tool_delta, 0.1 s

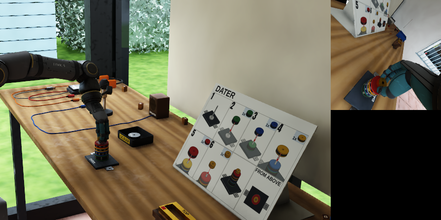R -184 574 1369, 0 100 1, 45 1 -89, 18, tips 12 23 104, 20 54 105, 5 53 105. Base. Camera 1459, 1 33 94, 100 -4 0

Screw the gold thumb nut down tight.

R501500500499500506486t501503500i500499500m500499500 B500500500
